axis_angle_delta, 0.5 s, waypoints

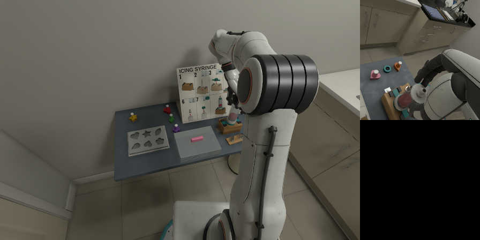R 577 -97 177, 0 0 -100, -66 -76 -1, 53, tips 22 29 177, 33 104 179, 9 103 178, -14 57 94, -30 56 84. Base. Head 2 50. Camera 19 159 719, 65 2 -76, 3 -100 0

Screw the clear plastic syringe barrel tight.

position: 0.1 -0.1 0.0; rotation: -0.01 0.00 1.00 59.4; gripper: 5.3; thumb: 0.0 0.0 0.0; index: 0.0 0.0 0.0; middle: 0.0 0.0 0.0; ring: 0.0 0.0 0.0; little: 0.0 -0.1 0.1
base: 0.0 0.0 0.0
